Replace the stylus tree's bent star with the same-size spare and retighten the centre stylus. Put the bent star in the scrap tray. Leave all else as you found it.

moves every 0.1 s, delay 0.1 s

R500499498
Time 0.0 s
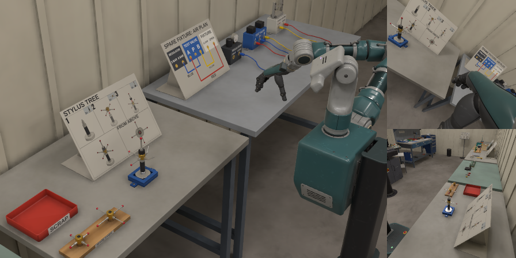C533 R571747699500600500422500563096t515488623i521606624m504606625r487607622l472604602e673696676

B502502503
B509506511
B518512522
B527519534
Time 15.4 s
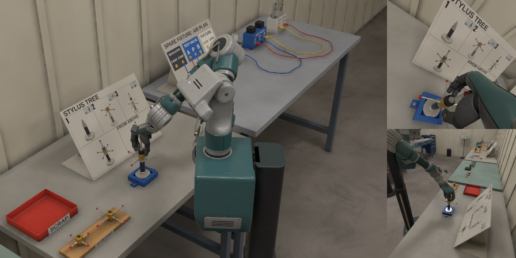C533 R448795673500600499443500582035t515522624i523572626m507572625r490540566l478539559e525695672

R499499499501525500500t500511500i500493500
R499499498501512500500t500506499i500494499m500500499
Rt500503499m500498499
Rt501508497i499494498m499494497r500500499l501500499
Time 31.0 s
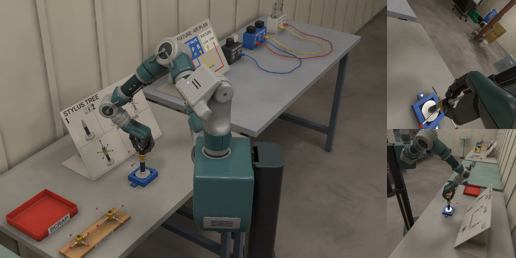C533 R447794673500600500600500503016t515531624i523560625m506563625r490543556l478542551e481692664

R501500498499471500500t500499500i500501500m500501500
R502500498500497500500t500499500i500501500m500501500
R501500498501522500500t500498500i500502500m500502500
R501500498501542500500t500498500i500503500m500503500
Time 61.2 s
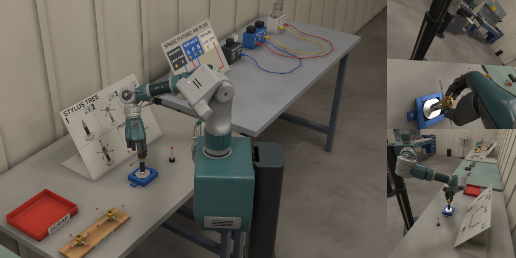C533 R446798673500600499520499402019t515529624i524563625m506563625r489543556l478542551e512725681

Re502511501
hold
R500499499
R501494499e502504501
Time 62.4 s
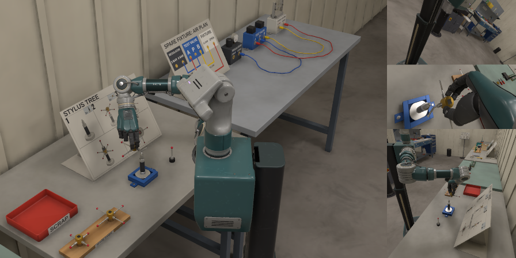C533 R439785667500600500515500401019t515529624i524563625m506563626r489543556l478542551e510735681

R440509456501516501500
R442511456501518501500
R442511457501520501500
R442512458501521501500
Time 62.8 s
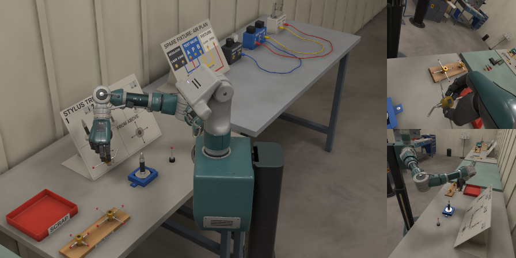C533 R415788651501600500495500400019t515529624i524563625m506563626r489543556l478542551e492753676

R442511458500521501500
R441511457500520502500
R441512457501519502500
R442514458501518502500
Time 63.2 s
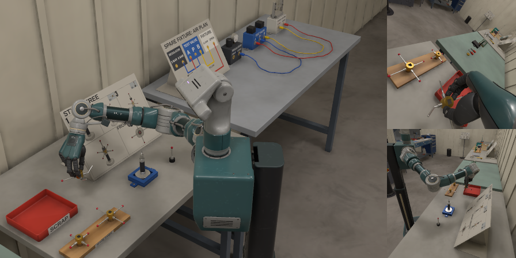C533 R391793634501600499467500405019t515529624i524563625m506563626r489543556l478542551e474761667

R443516459500516501500
R450525464500513501500
R461537471501510501500
R478540483501507502500
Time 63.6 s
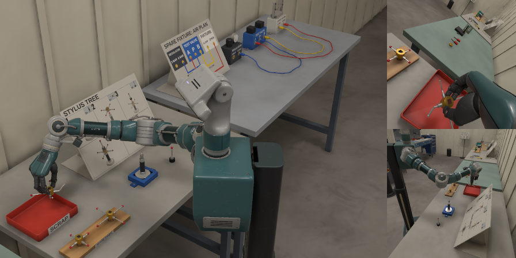C533 R366802616502600499446500416019t515529624i524563625m506563626r489543556l478542551e455766649

R491533493
R500521500
hold
hold
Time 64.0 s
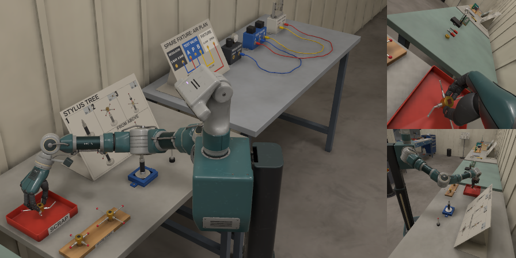C533 R362813613500600500442500418019t515529624i524563625m506563626r489543556l478542551e454769646

hold
hold
R501500499
R501501499
R501503499
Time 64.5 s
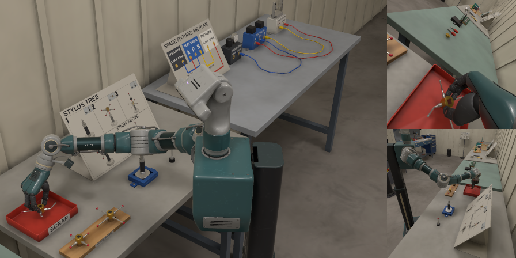C533 R362814613500600500443500418019t515529624i524563625m506563626r489543556l478542551e454769646

R501504499
R502505498
R502505498
R502505499
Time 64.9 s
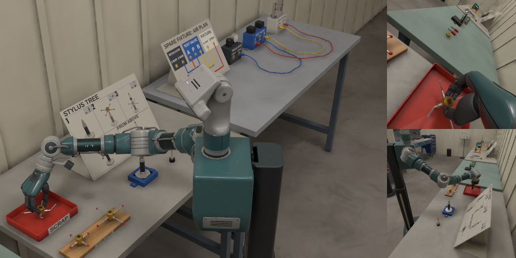C533 R362816613500600500443500418019t515529624i524563625m506563626r489543556l478542551e454770645

R501504499
R501504499
R501505499
R501505499
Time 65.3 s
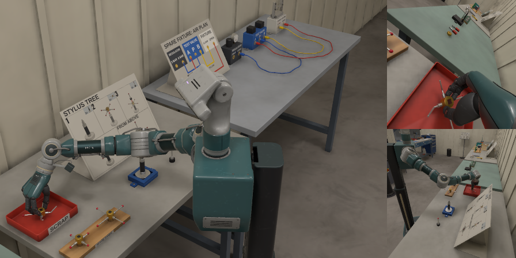C533 R362818613500600500443500418019t515529624i524563625m506563626r489543556l478542551e455771645

R501505499
R501504499
R501504499
R501504499
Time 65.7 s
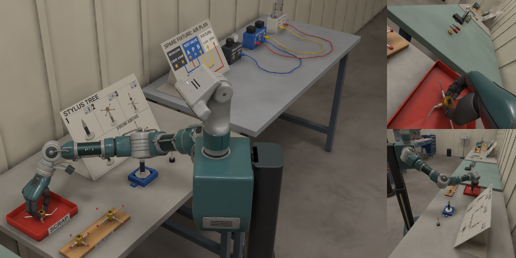C533 R362820613500600500443500418019t515529624i524563625m506563626r489543556l478542551e455771644

R502505499
R502505499
R502505499
R501499499
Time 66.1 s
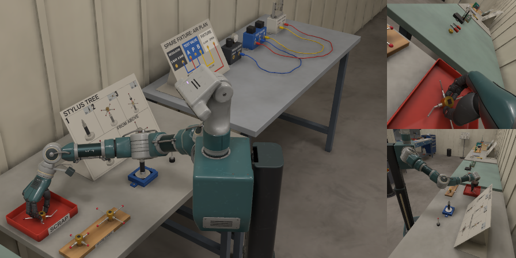C533 R362822613500600500442500418019t515528624i524562625m506562625r489543556l478542551e455772644

hold
hold
hold
R502499499
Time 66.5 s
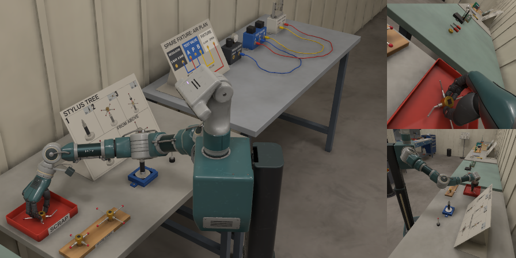C533 R362822613500600500442500418019t515528624i524562625m506562625r489543556l478542551e454772644

hold
Rt501507498i499496499m500497499
Rt499500500i500499500m500499500
Rt500499500i500501500m500501500
Rt500499500i500502500m500502500
Rt500499500i500503500m500503500
Rt500498500i500503500m500503500
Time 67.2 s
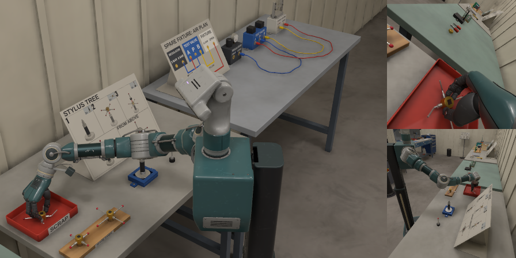C533 R362822613500600500442500418023t514526624i524564625m506564626r489543556l478542551e455772644

Rt500492500i500508500m500509500r500500503l501498502
Ri500510500m500510500r500499504l500499503
Rr500498507l501498505
Rl500499504
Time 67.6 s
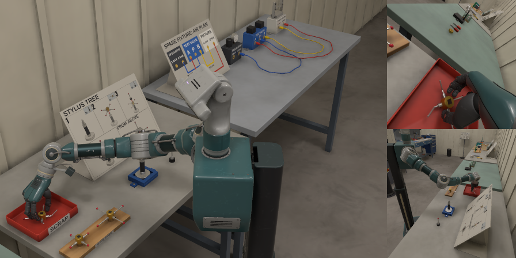C533 R362822613500600500442500418039t514519624i524574625m506574626r490542559l478541554e455772644

Rt501499500r500501503
Rr500500502l500500502
Rr500500502
Rl501500502
R501495499
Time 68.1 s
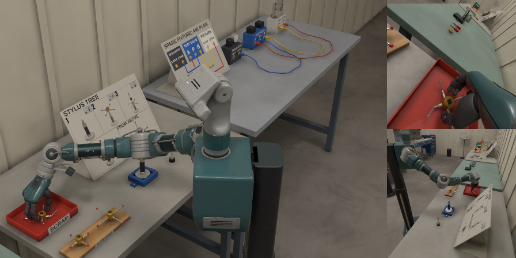C533 R362822613500600500442500418043t515518624i524576625m506576626r490541565l478540558e455772644

R501488499r500499501
R503475499
R506461499500498500500
R516453498500495500500
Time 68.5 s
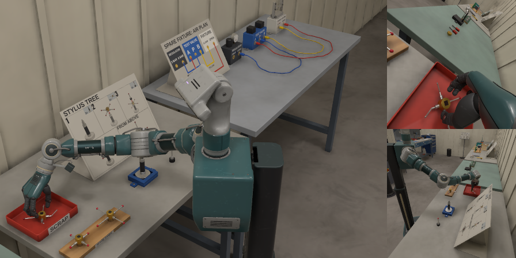C533 R362816613500600500443500418043t515518624i524576625m506576626r490540566l479540559e455770645

R531453495500490500500
R547463494500485499500l500499501
R558476493500481499500
R565489493500478499500
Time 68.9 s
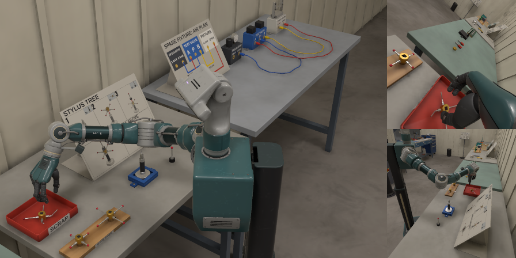C533 R376799612500600500456500410043t515518624i524576625m506576626r490540566l478539560e460766654

R567496492499476499500
R568500492499475499500
R567502492500475499500
R564505492500477499500
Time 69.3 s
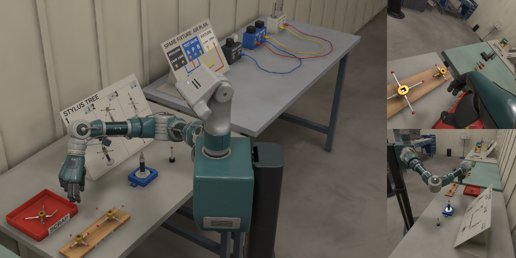C533 R402797609499600500487500401043t515518624i524576625m506576626r490540566l478539560e473765664

R558510492499479498500
R545514494499483498500
R528515496500488499500
R513512497500493499500
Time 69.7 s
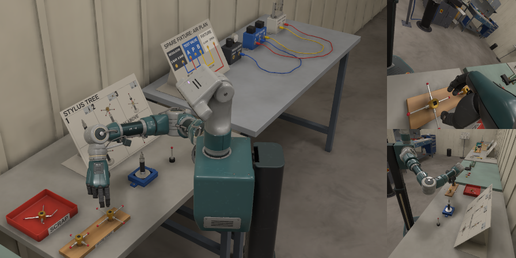C533 R422801607499600500513500401043t515518624i524576625m506576626r490540566l478539560e484763670

R505507498
hold
hold
hold
